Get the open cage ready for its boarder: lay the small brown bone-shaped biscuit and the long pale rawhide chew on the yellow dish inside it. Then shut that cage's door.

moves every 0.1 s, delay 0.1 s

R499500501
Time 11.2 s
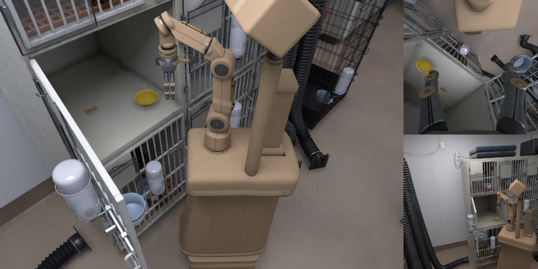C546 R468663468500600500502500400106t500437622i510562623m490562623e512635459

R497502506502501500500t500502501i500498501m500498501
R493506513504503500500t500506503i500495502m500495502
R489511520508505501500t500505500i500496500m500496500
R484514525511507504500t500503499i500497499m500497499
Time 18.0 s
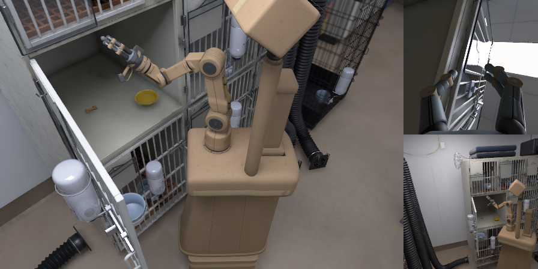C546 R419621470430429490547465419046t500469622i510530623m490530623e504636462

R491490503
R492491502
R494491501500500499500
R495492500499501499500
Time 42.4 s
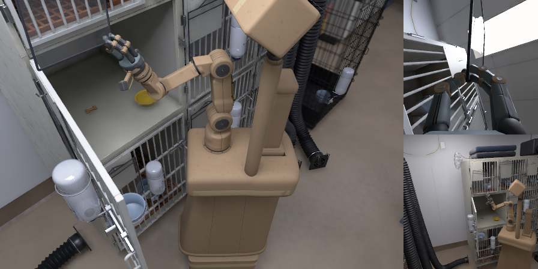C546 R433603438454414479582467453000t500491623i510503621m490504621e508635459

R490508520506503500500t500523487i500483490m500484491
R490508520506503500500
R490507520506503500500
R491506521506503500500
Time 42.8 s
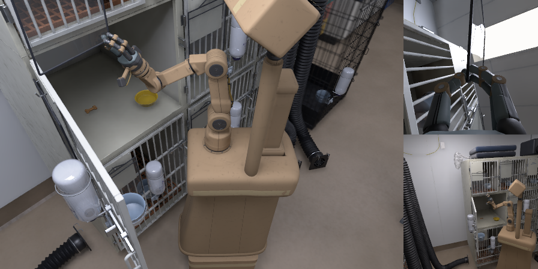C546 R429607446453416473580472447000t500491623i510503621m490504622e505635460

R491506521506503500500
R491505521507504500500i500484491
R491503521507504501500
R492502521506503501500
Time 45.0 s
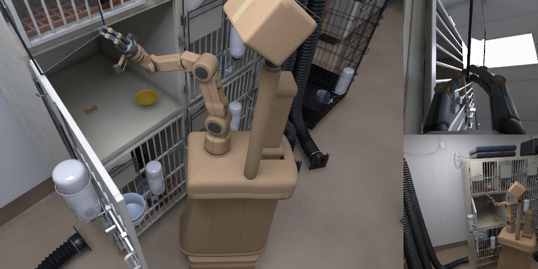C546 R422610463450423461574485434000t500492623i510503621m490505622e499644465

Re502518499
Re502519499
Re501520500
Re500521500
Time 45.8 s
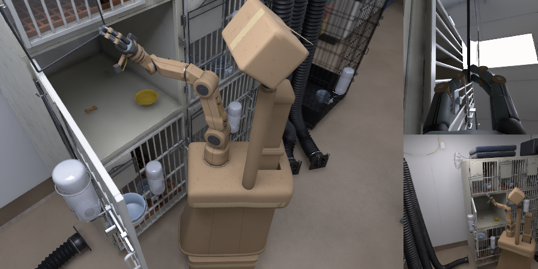C546 R422610463450423461574485434000t500492623i510504621m490505622e499662465

Re496521502
Re495522502
Re494523502
Re492523503
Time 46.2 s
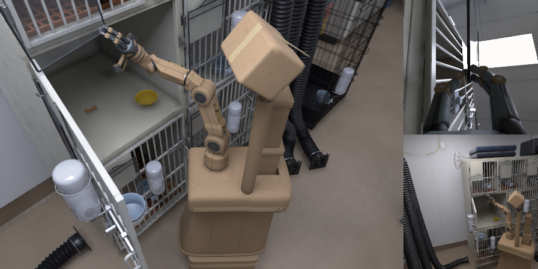C546 R422610463450423461574485434000t500492623i510504621m490505622e497672466

Re491523504
Re490523504
Re490521504
Re490518504
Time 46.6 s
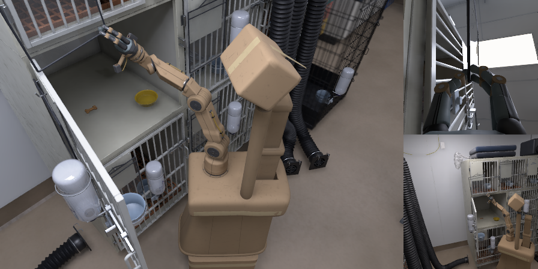C546 R422610463450423461574485434000t500492622i510504621m490505622e492682468

R499501501e491516504
Re492513503
Rt500524484i500486493e493511503
R499501502
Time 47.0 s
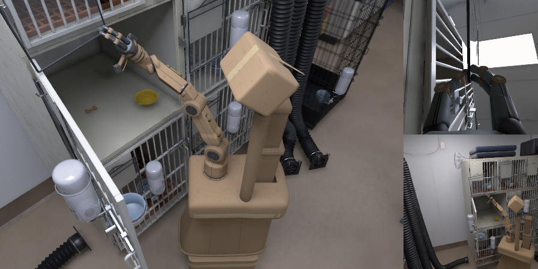C546 R422610463450423461574485434000t500492622i510504622m490505622e488688469

Re497505501
hold
hold
Rt500522487i500484492m500482491
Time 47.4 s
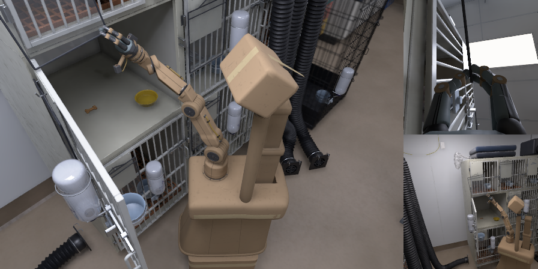C546 R422610463450423462574485434000t500494621i510506622m490506623e488689469

hold
hold
R500501501499500501500
R501502500498500501500
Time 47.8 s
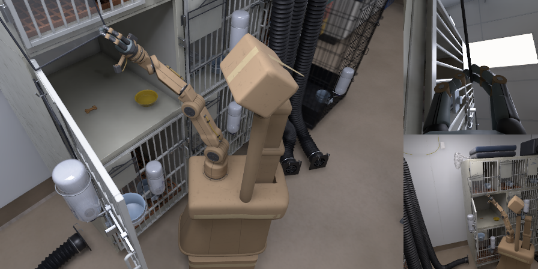C546 R422610463450422462574485434000t500494622i510506622m490506623e488689469

R503504497497500501500
R505506494496500502500
R507509491494500504500
R509512488492500505500
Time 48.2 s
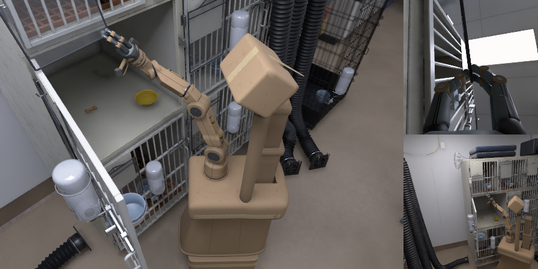C546 R425613460453418467575483435000t500494622i510506622m490506623e495685465

R510513486491500505500
R509513486491499505500
R508513486491499506500
R508513485492500506500
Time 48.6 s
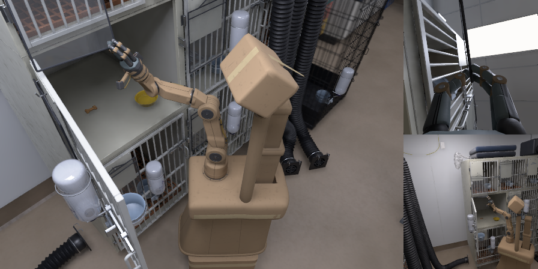C546 R430618454460411479576481438000t500494622i510506622m490506623e503683460

R508513485492500506500
R508512485492500507500
R507512485492500508500
R506513485492500508500
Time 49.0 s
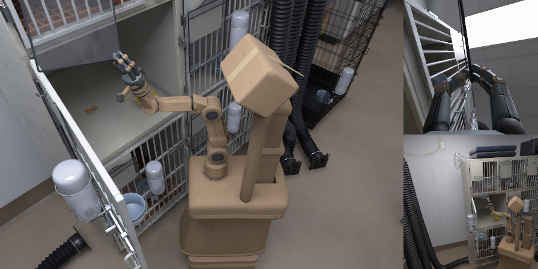C546 R434624446470405491578481441000t500494622i510506622m490506623e503683458

R506513485492500507500
R506513484493501507500
R506512484493501508500
R505512485492501509500
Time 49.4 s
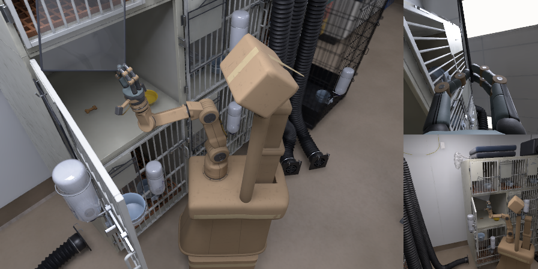C546 R437629439480402502579483442000t500494622i510506622m490506623e499684455

R505511486493501508500
R504509487494502507500
R503506492496501505500
R501503496498501504500
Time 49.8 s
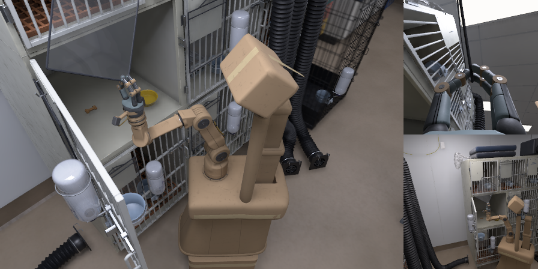C546 R439634433491401512580485442000t500494622i510506623m490506623e493687450

R500501499
hold
hold
R502500504i500483491m500481489
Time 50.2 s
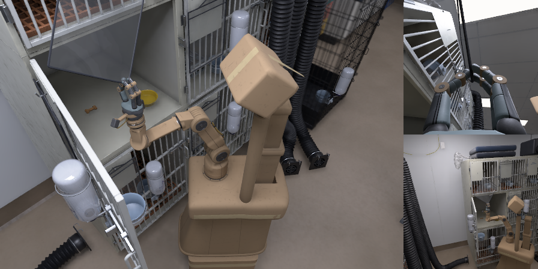C546 R440634433493401513580486441000t500494622i510506623m490506623e491687449

R505501507
R511501511501500499500
R515501514
R518501517501501499500
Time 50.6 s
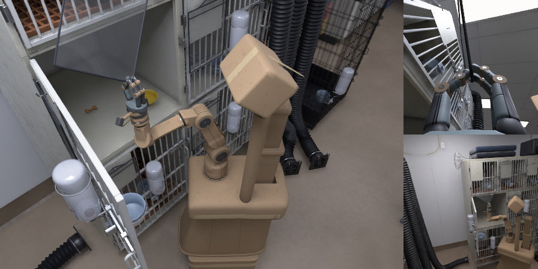C546 R444634437491401511580486441000t500494622i510506623m490506623e497685453

R519501517501501498500
R518501517
R516501516501500499500
R512501511
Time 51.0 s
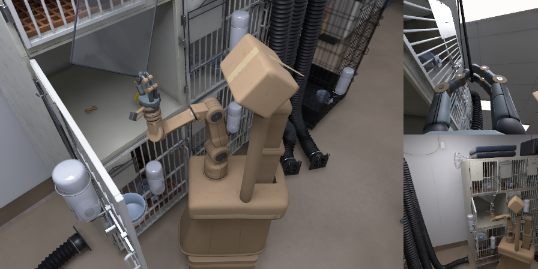C546 R453635444488401509579485440000t500494622i510506623m490506623e508683458

R507500507500501500500
R502500504
hold
hold
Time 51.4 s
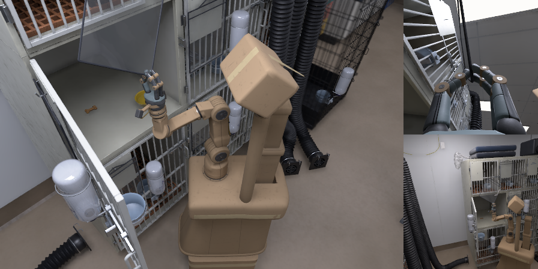C546 R455635445489401509578485439000t500494622i510506623m490506623e510683459

hold
R499502502
R499506502e500506500
R498511501e500512500
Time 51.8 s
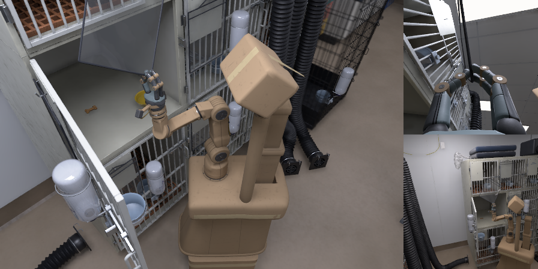C546 R455637445489401509578485439000t500494622i510506623m490506623e510684459

R498515501e500516500
R499518501e500518500
R499522501e500520500
R499526501e499521500
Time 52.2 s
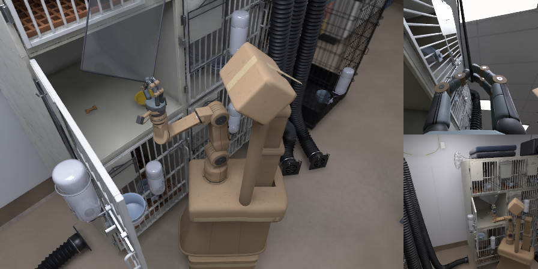C546 R455645445489401509578485440000t500494622i510506623m490506623e510691459

R499525502e500521500
R499521502e500521500
R499519501e500521500
R499520501e500521500
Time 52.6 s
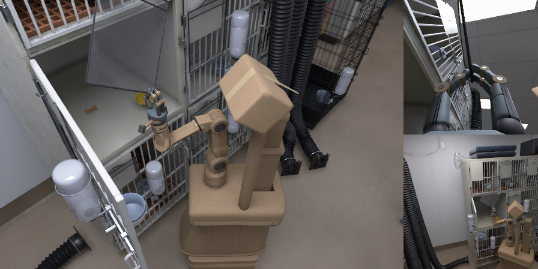C546 R454656445489401509578485440000t500494622i510506623m490506623e510701459

R499521501e500521500
R499521502e500521500
R499521502e500521500
R499520501e500521500
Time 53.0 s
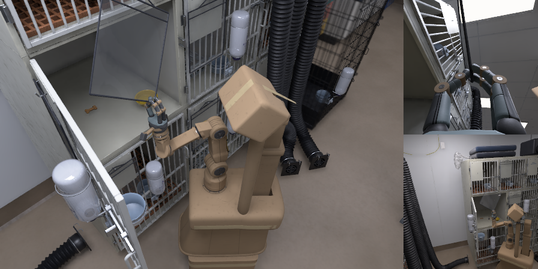C546 R454664445489401509578485440000t500494622i510506623m490506623e510710459

R499521501e500521500
R499522501e500521500
R499520501e500521500
R499520501e500521500
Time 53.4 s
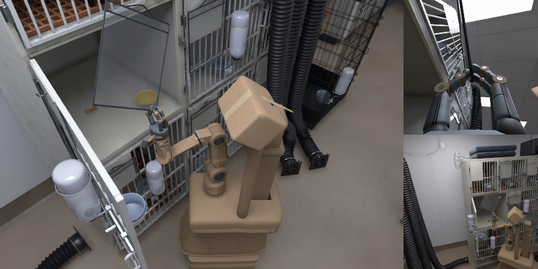C546 R454675445489401509578485440000t500494622i510506623m490506623e510719459

R499521501e500521500
R499522502e500521500
R499521502e500521500
R499520501e500521500
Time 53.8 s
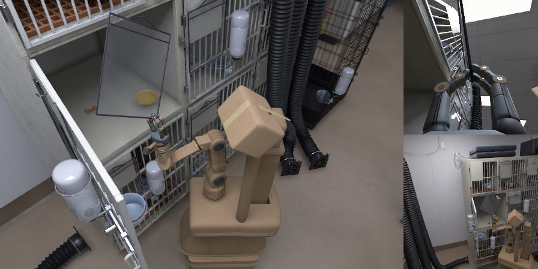C546 R454684445489401509578485440000t500494622i510506623m490506623e510729459

R499521501e500521500
R499521501e500521500
R499520501e500521500
R499521501e500521500
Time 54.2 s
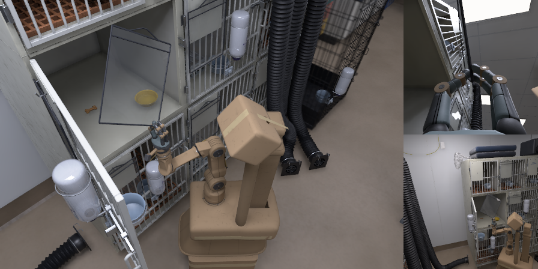C546 R454692445489401509578485440000t500494622i510506623m490506623e510738459

R499521501e501521500
R499519501e501521500
R500516501e501521501
R499512502e501517501
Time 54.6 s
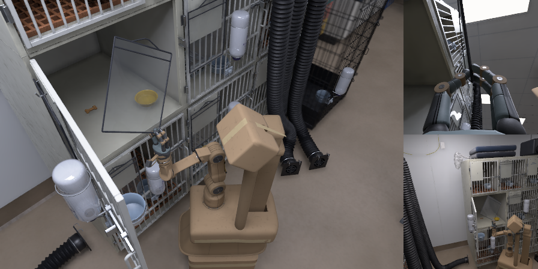C546 R455701445489401509578485440000t500494622i510506623m490506623e510747459

R499508501e501510500
hold
hold
hold
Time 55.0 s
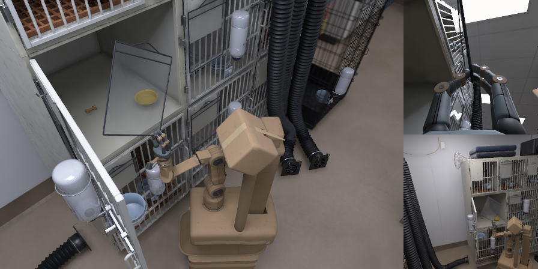C546 R455702445489401509578485440000t500494622i510506623m490506623e510750459

hold
R498501503500500499500
R497502504499499498500
R496503506497499497500
R494505509496499496500
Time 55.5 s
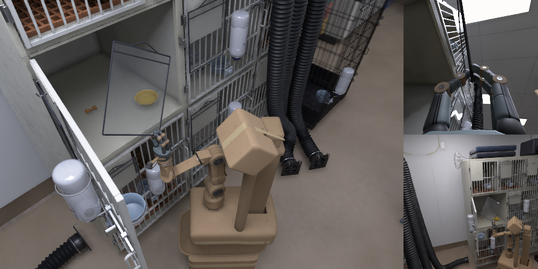C546 R454703446486402511578482441000t500494622i510506623m490506623e510750459

R491506512495499495500
R489507514495498494500
R488507515494498493500
R487507517494498492500
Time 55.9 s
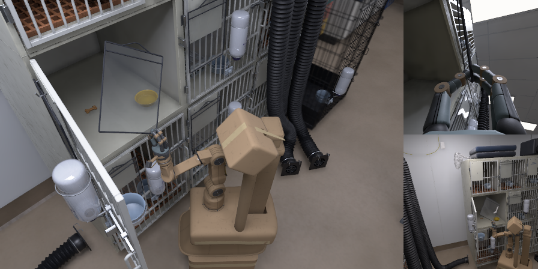C546 R449706453476405519577469445000t500494622i510506623m490506623e511750459

R486508519494497492500
R485508520494497493500
R484507520495498493500
R484507520495498493500
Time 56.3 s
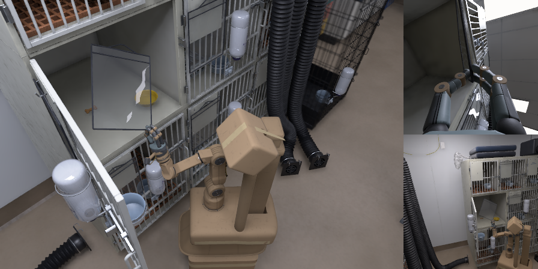C546 R443709460466409524576458450000t500494622i510506623m490506623e513750460

R484507520495497494500
R483507520496497494500
R483507520496497494500t500521487i500482490m500482490
R483507520496497494500
